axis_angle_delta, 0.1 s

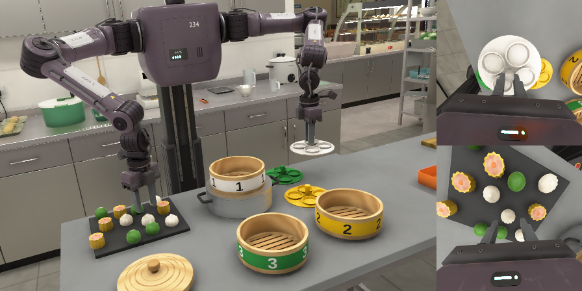R 382 -260 78, 0 0 -100, -49 87 0, 48. L 373 343 163, 0 0 -100, 97 -25 0, 18. Base. Camera 1375 -389 584, -88 34 -33, 38 92 -8

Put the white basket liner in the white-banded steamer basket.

right position: -0.1 0.0 0.0
left position: 2.2 -4.9 1.5; rotation: -0.02 0.05 -1.00 1.5; gripper: 0.0
base: 0.0 0.0 0.0
